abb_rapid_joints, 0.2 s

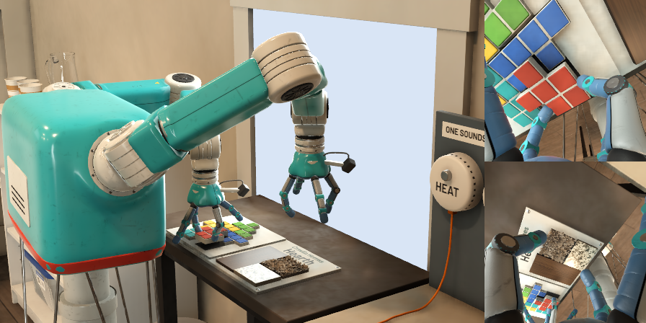R joints 122 67 -119 116 -65 63 70, 410 -253 163, 0 0 -100, -97 24 0, 61, tips 0 -37 123, 96 0 108, 0 37 123, -96 0 108. L joints 89 26 -86 117 -96 78 31, 299 22 43, 0 1 -100, 22 -98 -1, 45, tips 0 27 123, 98 0 107, 0 -31 123, -88 0 115. Torso joints 431. Base. Camera -405 -1605 699, 43 87 -26, 89 -45 -2
T_ROB_R: MoveAbsJ [121.8,67.5,-119.1,115.9,-65.2,63.0,70.1], vmax, fine, tool0;
T_ROB_R: g_MoveTo 60.9;
T_ROB_R: Set_thumb [0.0,-37.0,122.8];
T_ROB_R: Set_index [96.1,0.0,108.4];
T_ROB_R: Set_middle [0.0,37.3,123.0];
T_ROB_R: Set_ring [-96.1,0.0,108.4];
T_ROB_L: MoveAbsJ [89.4,26.1,-86.5,116.8,-96.0,78.0,31.3], vmax, fine, tool0;
T_ROB_L: g_MoveTo 44.8;
T_ROB_L: Set_thumb [0.0,27.1,122.7];
T_ROB_L: Set_index [97.7,0.0,106.6];
T_ROB_L: Set_middle [0.0,-31.1,123.1];
T_ROB_L: Set_ring [-88.0,0.0,115.4];
Set_torso [430.8];
Set_base [0.0,0.0,0.0];

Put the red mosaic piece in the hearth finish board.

T_ROB_R: g_MoveTo 61.0;
T_ROB_R: Set_thumb [0.0,-37.0,122.7];
T_ROB_R: Set_index [96.0,0.0,108.5];
T_ROB_R: Set_middle [0.0,37.0,122.9];
T_ROB_R: Set_ring [-96.0,0.0,108.5];
T_ROB_L: MoveAbsJ [89.0,25.9,-87.0,116.6,-96.7,77.7,31.4], vmax, fine, tool0;
T_ROB_L: g_MoveTo 30.2;
T_ROB_L: Set_thumb [0.0,2.3,109.5];
T_ROB_L: Set_index [98.1,0.0,106.6];
T_ROB_L: Set_middle [0.0,6.1,101.9];
T_ROB_L: Set_ring [-90.9,0.0,112.9];
